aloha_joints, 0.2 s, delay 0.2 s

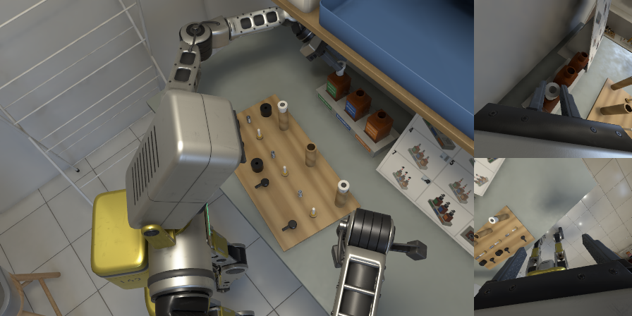R joints 128 38 -99 104 -58 97 -114, 379 -138 1209, 0 0 -100, 0 -100 0, 110. L joints 67 79 -77 65 141 -55 -70, 519 500 1016, 62 -49 -61, -58 -81 7, 27. Torso joints 470. Base. Camera 242 -325 2049, -6 48 -88, 98 -12 -13
[1.169, 1.377, -1.345, 1.128, 2.460, -0.955, -1.217, 0.25, 2.234, 0.665, -1.735, 1.818, -1.008, 1.690, -1.997, 1.00, 0.470, 0.000, 0.000, 0.000]

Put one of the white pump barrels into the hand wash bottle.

[1.155, 1.389, -1.345, 1.152, 2.462, -0.924, -1.237, 0.12, 2.235, 0.665, -1.735, 1.818, -1.007, 1.690, -1.997, 1.00, 0.470, 0.000, 0.000, 0.000]
